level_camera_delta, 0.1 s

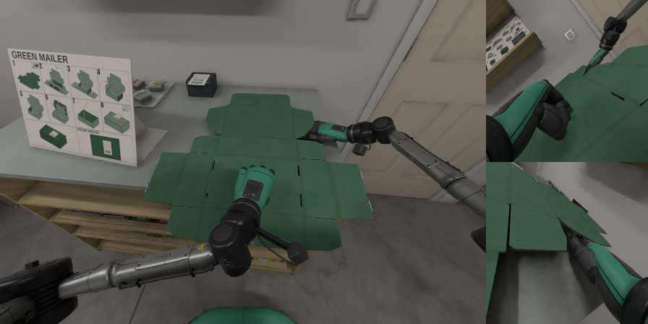R 259 462 505, -25 95 21, -71 -32 62, 30, tips 56 104 74, 27 144 96, 4 154 102, -17 145 97, -40 123 85. L 56 386 284, 17 79 59, -27 61 -74, 0, tips 21 -44 80, 17 -48 124, 6 -44 74, -10 -41 66, -22 -39 60. Base. Head 0 39. Camera 1291, 0 73 68, 100 0 0

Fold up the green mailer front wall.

R500500500t500500500i499500500m500500500r499500500l500500500 L501513507509493495500t500500501i500500500m500500500r500500500l501500500
